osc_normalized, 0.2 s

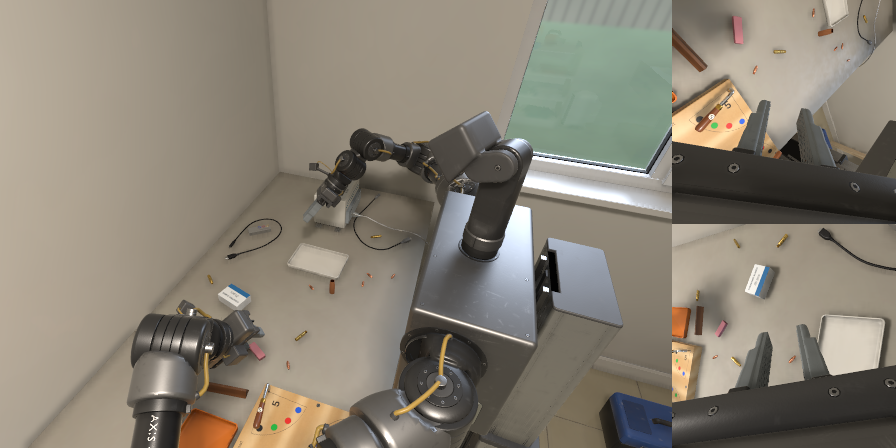R 526 -311 227, 48 48 -73, 37 -87 -32, 28. L 430 175 274, -7 -64 -77, -57 -60 56, 30. Base. Camera 113 562 939, 27 -75 -61, -93 -36 3

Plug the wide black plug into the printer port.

[0.000, 0.000, 0.000, 0.000, 0.000, 0.000, 0.50, 0.000, 0.000, 0.000, 0.000, 0.000, 0.000, 0.45, 0.060, 0.000, 0.021]
